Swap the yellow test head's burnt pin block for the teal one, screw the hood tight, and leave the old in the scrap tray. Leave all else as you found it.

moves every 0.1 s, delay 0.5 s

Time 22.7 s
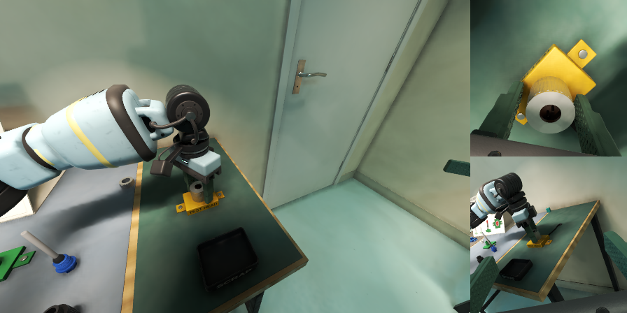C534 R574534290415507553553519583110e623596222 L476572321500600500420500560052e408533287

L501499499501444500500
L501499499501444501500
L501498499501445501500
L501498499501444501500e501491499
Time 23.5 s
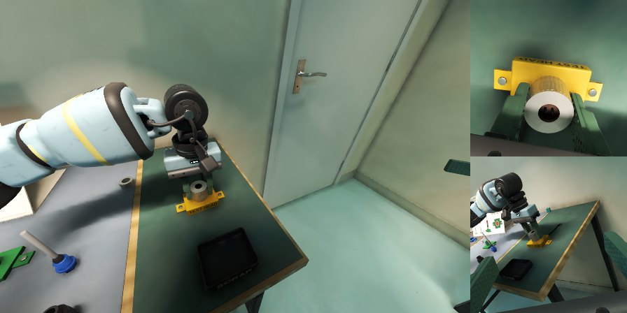C534 R574533290415507553553519583110e624596222 L475572321501600499420500440040e407531287

L501498500501445501500e502491499
L501498500501444501500
L501498500501445500500
L501498500501445501500
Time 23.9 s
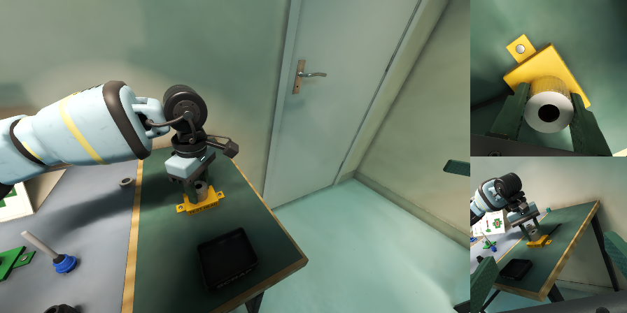C534 R574534290415507553553519583110e623596222 L475572320501600500481500402040e406528286

L501498501501445501500e502491499
L501498501501444501500
L501498501502444501500
L500498501502445501500
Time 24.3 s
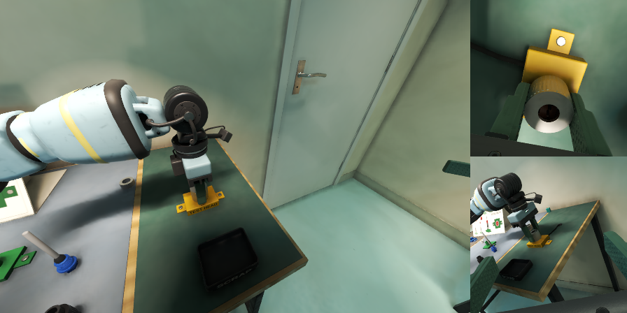C534 R574534291415507553553519583110e623596222 L475572320501600500560499420040e406526286

L500498501501445501500e503488498
L500498501501445502500
L500498501501445502500
L500498501500445501500
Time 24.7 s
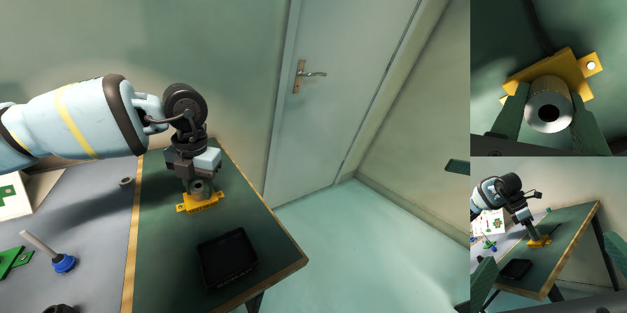C534 R574533290415507553553519583110e624595222 L476571320501600500599499490040e406523285

L499498501500445501500
L499498501500445501500e503488497
L499498501500448501500
L499498501500468501500
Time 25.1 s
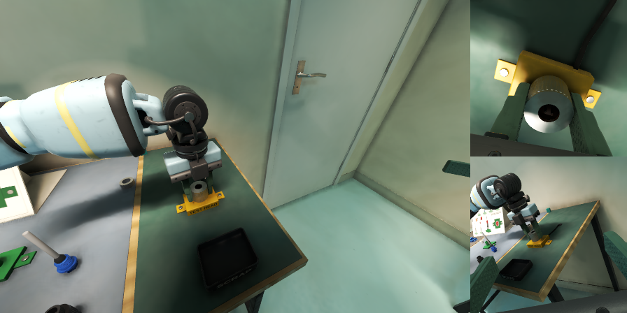C534 R574534291415507553553519583110e623596222 L476572320501600500575499567040e407520285

L499498501500488501500
hold
hold
L500500500500500500500
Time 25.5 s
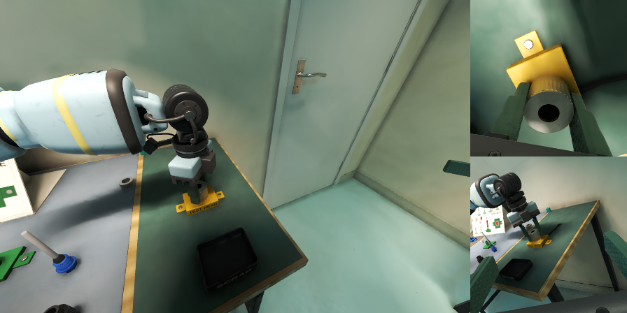C534 R574533290415507553553519583110e623596222 L476572320501600500498500600040e407516283

hold
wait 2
L500499500500502500512
L499498500500506501500
L499498500500525501500
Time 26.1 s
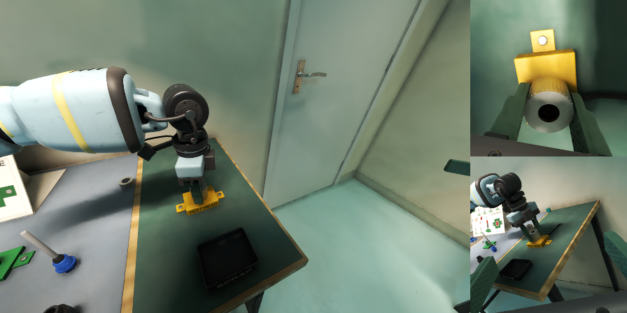C534 R574533290415507553553519583110e623596222 L476572320500600500493500600040e408515283

L500500500499545500500
L500501500499553500500
L500501501500554500500
L500501500500555500500
L500501500499555500500e499505501
L500501500499555500500
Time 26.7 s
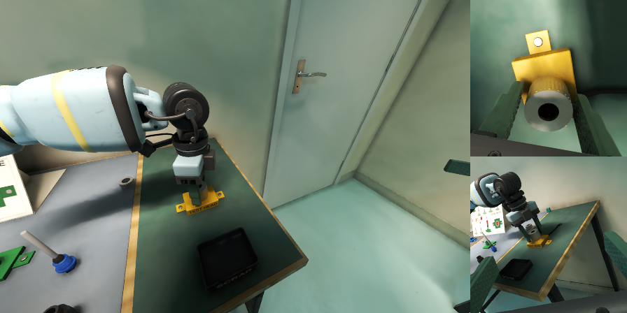C534 R574533290415507553553519583110e623596222 L476571320500600500519500598052e407517284

L501500499499555500500
L501500499500555500500
L500500500500555500500
L500500500499555500500
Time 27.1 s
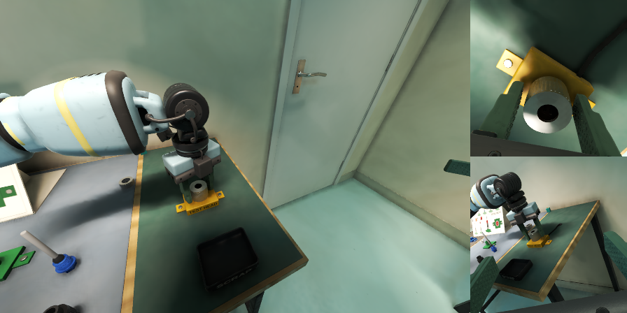C534 R574533290415507553553519583110e623596222 L475571321500600501585500553052e407521285

L500500500499555500500
L500500500499555499500e500504501
L500500500499555499500
L500500500499555500500
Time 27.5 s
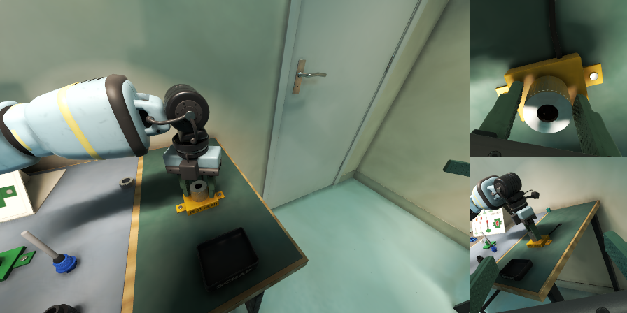C534 R574534290415507553553519583110e623596222 L476572320500600501596500473052e407524286

L500501500500555500500
L501500500500555500500
L500500499499555500500
L500500500499556500500e501503501
